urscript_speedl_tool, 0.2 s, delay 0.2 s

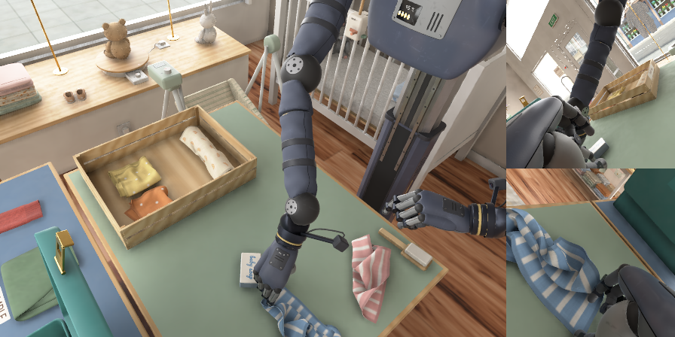R 81 790 357, 0 100 0, -53 0 -85, 25, tips 15 19 124, 15 74 125, 7 43 74, -10 40 66, -21 39 59. L 326 611 446, -53 82 19, 77 57 -29, 20, tips 15 -22 124, 16 -71 125, 6 -44 74, -10 -40 66, -21 -39 59. Base. Camera 1604, 2 72 69, 100 -3 0

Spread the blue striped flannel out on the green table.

speedl(in_tool([0.000, 0.000, 0.000, 0.00, 0.00, 0.00]), a=5) # right
rq_move(246) # right
set_thumb([0.003, 0.017, 0.002]) # right
set_index([0.004, -0.011, 0.001]) # right
set_middle([0.000, 0.000, 0.000]) # right
set_ring([0.000, 0.000, 0.000]) # right
set_little([0.000, 0.000, 0.000]) # right
speedl(in_tool([0.000, 0.000, 0.000, 0.00, 0.00, 0.00]), a=5) # left
rq_move(202) # left
set_thumb([0.000, 0.000, 0.000]) # left
set_index([0.000, 0.000, 0.000]) # left
set_middle([0.000, 0.000, 0.000]) # left
set_ring([0.000, 0.000, 0.000]) # left
set_little([0.000, 0.000, 0.000]) # left
set_base([0.000, 0.000, 0.00])
